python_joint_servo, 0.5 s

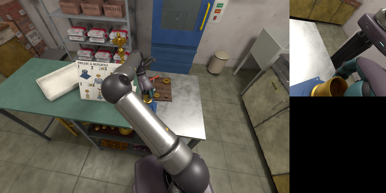R joints -41 65 -56 68 30 102 144, 528 72 180, 0 0 -100, -92 -40 0, 43, tips 16 16 125, 24 74 126, 6 74 125, -10 43 56, -22 42 50. Torso joints 791. Base. Head -6 52. Camera 18 147 809, 61 -7 -79, -10 -99 0
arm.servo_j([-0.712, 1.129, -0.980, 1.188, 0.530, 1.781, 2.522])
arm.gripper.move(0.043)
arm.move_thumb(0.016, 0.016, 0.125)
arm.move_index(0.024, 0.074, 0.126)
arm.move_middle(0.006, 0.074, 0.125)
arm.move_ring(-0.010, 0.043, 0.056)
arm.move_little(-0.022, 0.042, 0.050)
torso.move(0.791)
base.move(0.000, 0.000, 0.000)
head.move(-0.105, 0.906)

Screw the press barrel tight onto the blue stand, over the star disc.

arm.servo_j([-0.805, 1.094, -0.974, 1.274, 0.387, 1.623, 2.270])
arm.gripper.move(0.049)
arm.move_thumb(0.016, 0.012, 0.125)
arm.move_index(0.024, 0.078, 0.125)
arm.move_middle(0.006, 0.077, 0.125)
arm.move_little(-0.021, 0.041, 0.051)
